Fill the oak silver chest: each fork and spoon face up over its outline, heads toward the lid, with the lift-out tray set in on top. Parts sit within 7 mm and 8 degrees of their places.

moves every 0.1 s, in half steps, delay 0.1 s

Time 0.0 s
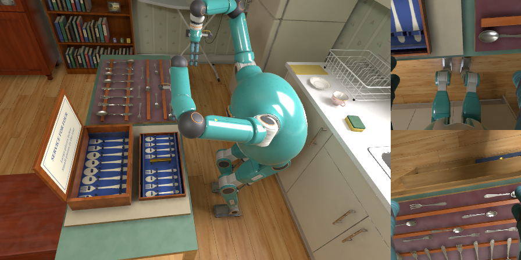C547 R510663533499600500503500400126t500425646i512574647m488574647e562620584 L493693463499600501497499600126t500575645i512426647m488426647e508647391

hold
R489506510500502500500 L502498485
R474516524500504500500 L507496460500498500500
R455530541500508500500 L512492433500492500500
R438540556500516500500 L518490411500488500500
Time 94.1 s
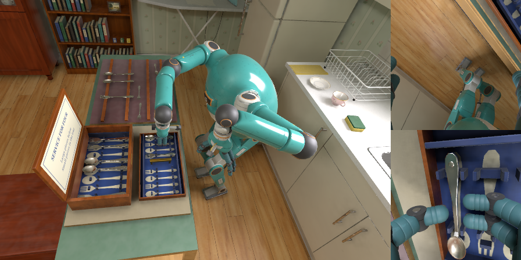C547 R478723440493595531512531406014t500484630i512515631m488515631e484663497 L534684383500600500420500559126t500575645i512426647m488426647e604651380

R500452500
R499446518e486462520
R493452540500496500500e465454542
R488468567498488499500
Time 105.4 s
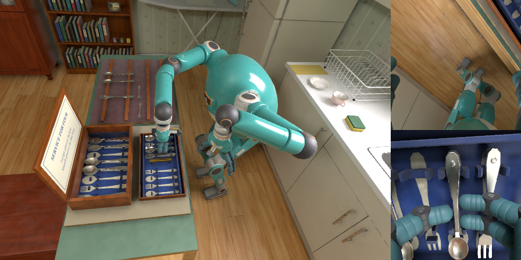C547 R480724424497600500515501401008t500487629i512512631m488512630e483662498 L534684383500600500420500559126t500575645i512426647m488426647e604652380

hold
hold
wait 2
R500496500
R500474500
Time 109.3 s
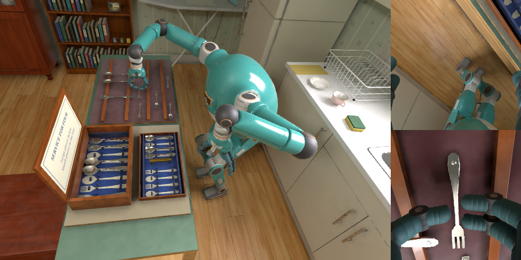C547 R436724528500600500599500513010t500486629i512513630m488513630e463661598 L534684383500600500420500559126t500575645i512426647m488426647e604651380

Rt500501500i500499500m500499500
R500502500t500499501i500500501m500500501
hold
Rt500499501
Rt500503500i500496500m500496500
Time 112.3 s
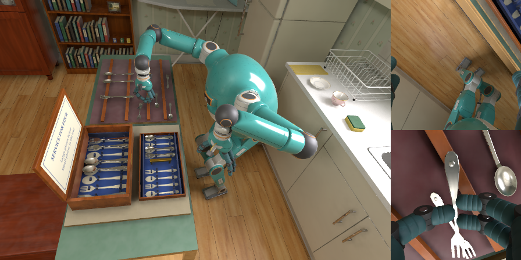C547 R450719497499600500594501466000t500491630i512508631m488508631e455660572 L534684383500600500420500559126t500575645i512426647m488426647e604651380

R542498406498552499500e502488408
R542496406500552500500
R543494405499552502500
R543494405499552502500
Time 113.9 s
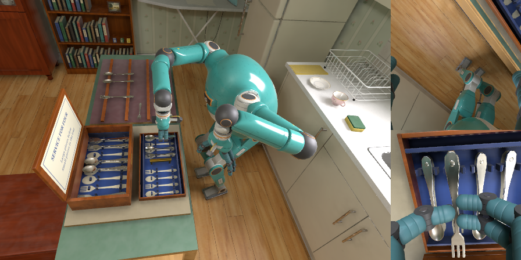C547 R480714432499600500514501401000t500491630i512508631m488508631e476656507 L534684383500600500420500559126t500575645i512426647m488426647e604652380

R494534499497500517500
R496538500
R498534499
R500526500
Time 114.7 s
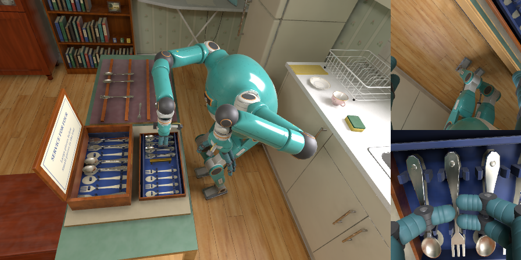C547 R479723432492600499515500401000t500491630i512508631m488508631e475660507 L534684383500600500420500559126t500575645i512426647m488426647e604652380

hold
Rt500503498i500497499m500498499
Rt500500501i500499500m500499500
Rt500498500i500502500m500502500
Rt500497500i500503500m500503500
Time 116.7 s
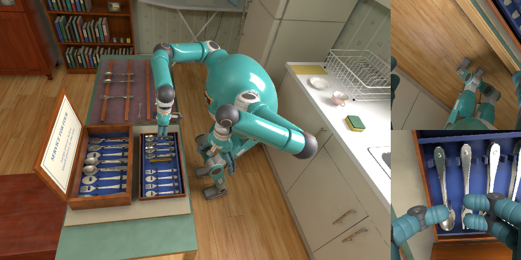C547 R477711438491600499513500401014t500484630i512515631m488515631e472651513 L534684383500600500420500559126t500575645i512426647m488426647e604651380

R473496607502526497500
R475500608502530497500
R476502607501532498500e470486601
R476502607501532498500
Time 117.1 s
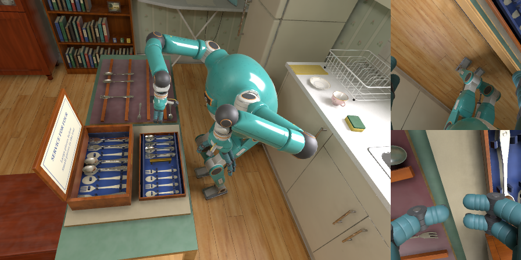C547 R472710461492600500494500400014t500484630i512515631m488515631e461649535 L534684383500600500420500559126t500575645i512426647m488426647e604651380

R476500607502532497500
R475502608502532497500
R476502607501532498500e498496608
R476502607501530498500e508492607
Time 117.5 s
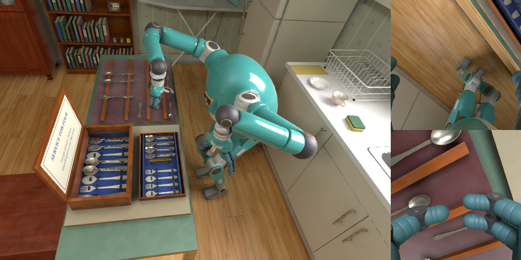C547 R466710485494600502470500405014t500484630i512515631m488515631e457648558 L534684383500600500420500559126t500575645i512426647m488426647e604651380

R476502607499530497500
R476502607499532497500
R476500607501532498500
R474500606501532498500
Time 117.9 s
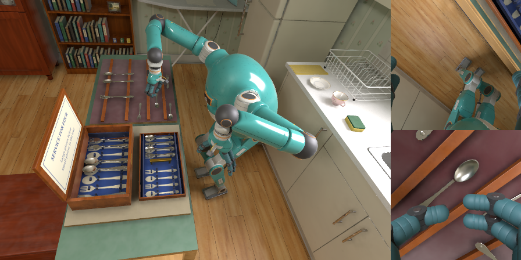C547 R461711509496600502448499415014t500484630i512515631m488515631e460647583 L534684383500600500420500559126t500575645i512426647m488426647e604651380

R475500604501530498500
R477502605499530497500
R476502607498532499500
R474500606500532500500
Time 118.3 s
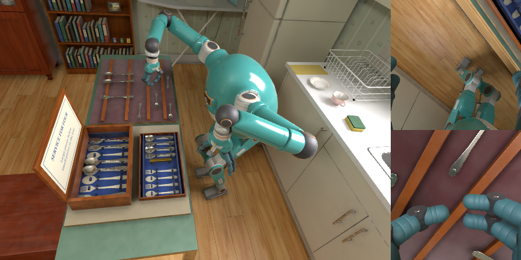C547 R456711533498600502429500429014t500484630i512515631m488515631e470650605 L534684383500600500420500559126t500575645i512426647m488426647e604651380

R474500606501530498500
R476502607499530497500
R476502607498532499500
R474500606500532500500
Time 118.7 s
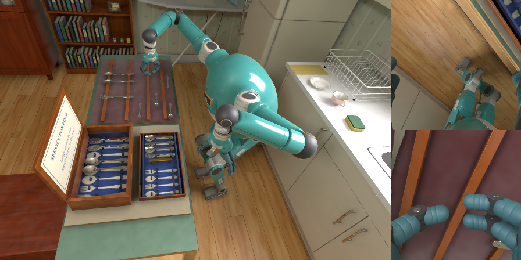C547 R450711556500600501415500448014t500484630i512515631m488515631e486652622 L534684383500600500420500559126t500575645i512426647m488426647e604651380

R474500606500530500500
R476502607500526500500
R476502607500522500500e550506525
R478500596500514500500e538508518
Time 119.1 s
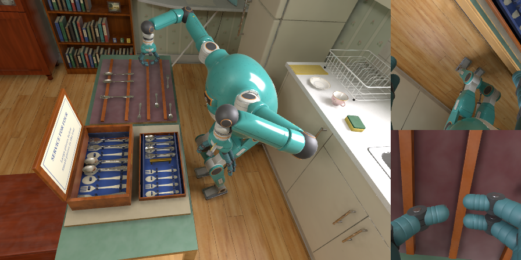C547 R445711580500600500405500469014t500484630i512515631m488515631e500652631 L534684383500600500420500559126t500575645i512426647m488426647e604651380

R481500575e525508513
R487500548502502501500
R495500520
hold
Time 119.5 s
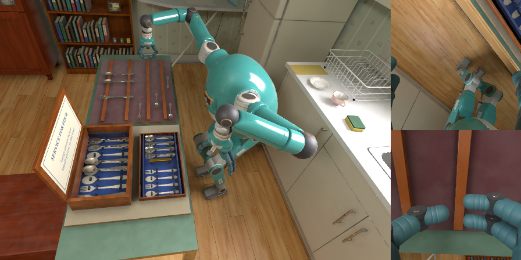C547 R441711597500600500403500475014t500484630i512515631m488515631e506654634 L534684383500600500420500559126t500575645i512426647m488426647e604651380

hold
hold
B500503499
B500506498
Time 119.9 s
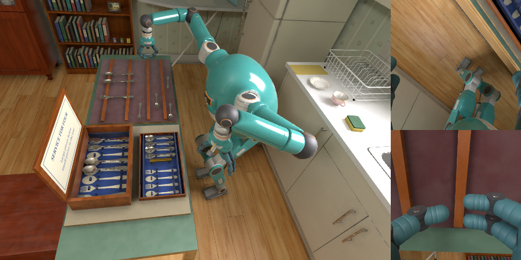C547 R441712598500600500403500475014t500484630i512515631m488515631e506654634 L534684383500600500420500559126t500575645i512426647m488426647e604651380

B500511496
B500515495
B500519493
B500523491
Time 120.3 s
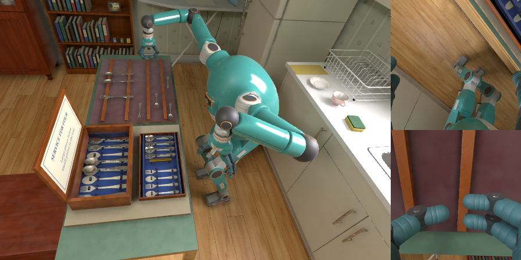C547 R443712595500600500403500476014t500484630i512515631m488515631e509654631 L534684379500600500420500560126t500575645i512426647m488426647e604651375

B500526490
B500529489
B500531488
B500534487
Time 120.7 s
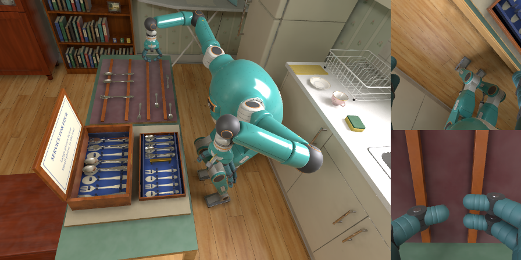C547 R449712588500600500402500479014t500484630i512515631m488515631e516654622 L534684370500600500422500563126t500575645i512426647m488426647e603651364

B500535487
B500536486
B500537486
B500538486
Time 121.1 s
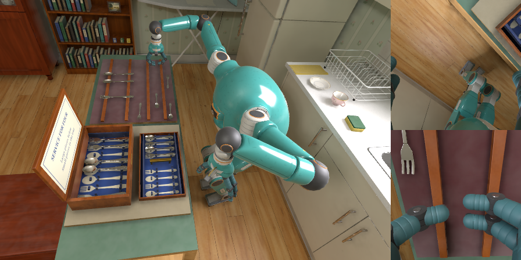C547 R457712579500600500401500483014t500484630i512515631m488515631e526654610 L533684357500600500425500566126t500575645i512426647m488426647e602651348

B500537486
B500536486
B500534487
B500532488
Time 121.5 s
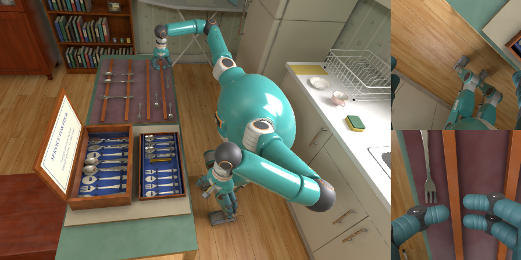C547 R466711568500600500401500488014t500484630i512515631m488515631e535654596 L531684343500600500428500569126t500575645i512426647m488426647e600651331

B499530489
B499527490
B500524491
B500521492
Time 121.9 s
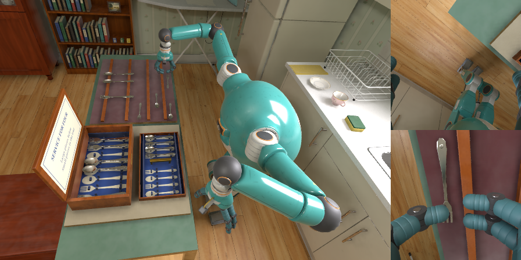C547 R472711559500600500400500491014t500484630i512515631m488515631e542654585 L530684332500600500430500571126t500575645i512426647m488426647e598651318

B500517493
B500512495
B500508497
hold
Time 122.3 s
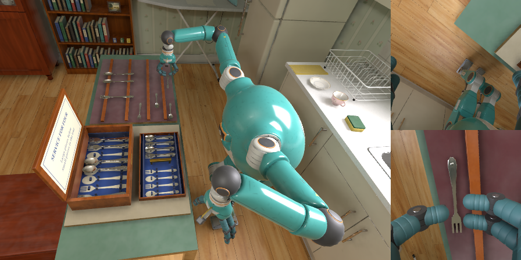C547 R476711554500600500400500493014t500484630i512515631m488515631e546654578 L528684326500600500432500573126t500575645i512426647m488426647e597651310

hold
hold
hold
hold
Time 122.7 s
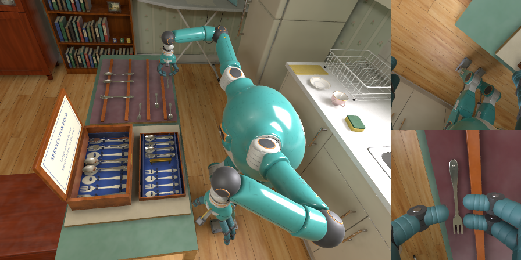C547 R476712553500600500400500493014t500484630i512515631m488515631e547654578 L528684325500600500432500573126t500575645i512426647m488426647e596651309

R502522508500500512500i500499500m500499500
R503544518498498522500
R505558519496498526500
R504562512497498524500
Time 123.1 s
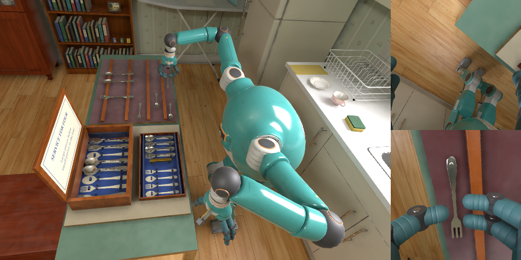C547 R476716555492600500401492493014t500484630i512515631m488514631e552654578 L528684325500600500432500573126t500575645i512426647m488426647e596651309

R501548505
R499528502500500504500
R500512500
hold
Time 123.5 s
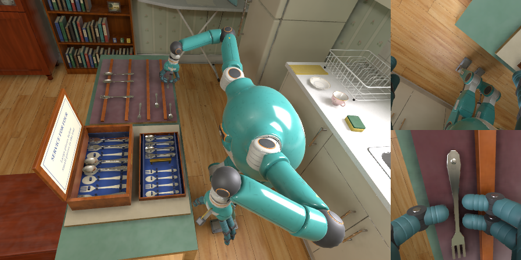C547 R476727557481598499402481492013t500484630i512514631m488514631e557654579 L528684325500600500432500573126t500575645i512426647m488426647e596651309

R500504500
hold
Rt500503501i500495500m500496500
Rt500504501m500495500
Ri500495500m500495500
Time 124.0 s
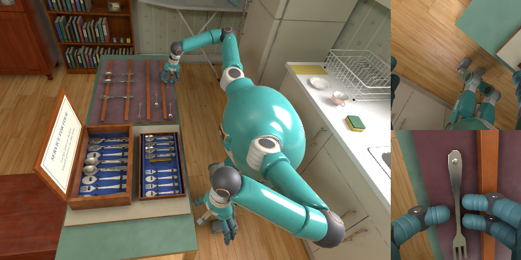C547 R476727557481598499402481492011t500486629i512514631m488513631e558654579 L528684325500600500432500573126t500575645i512426647m488426647e596651309

Rt500503501i500494500m500495500
Rt500503501i500494500m500495500
Rt500503501m500495500
Rt500499500i500499499m500499499
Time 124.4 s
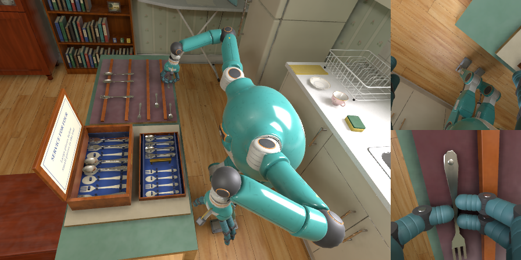C547 R476727557481598499402481492001t500489629i512507631m488508631e558654579 L528684325500600500432500573126t500575645i512426647m488426647e596651309

R497504501t500502498i500497498m500498498
Rt500504497i500496497m500496497
Rt500505497i500495497m500496497
R500504500
Rt500506497m500495497
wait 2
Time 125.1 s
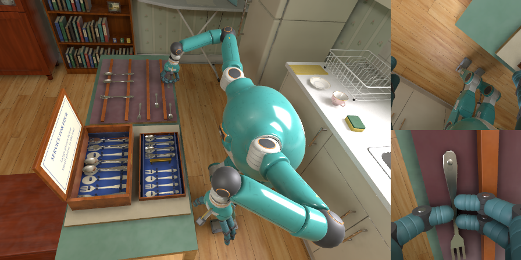C547 R476727557481598499402481492001t500489629i512507631m488507631e558654579 L528684325500600500432500573126t500575645i512426647m488426647e596651309

R499496502
R499488502
R498478499
R500474500
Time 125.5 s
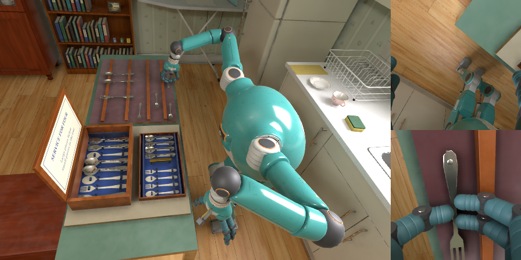C547 R476725557481598499402481492000t500489629i512507631m488507631e558654579 L528684325500600500432500573126t500575645i512426647m488426647e596651309

R500482500
hold
hold
hold
hold
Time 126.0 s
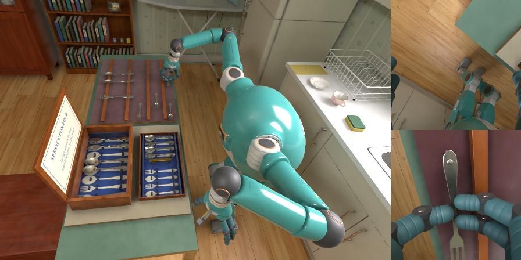C547 R476722557481598499402481492000t500489629i512507631m488507631e558654579 L528684325500600500432500573126t500575645i512426647m488426647e596651309

hold
R501500503
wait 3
R501482487e499506502
R501464470500498500500e495506501
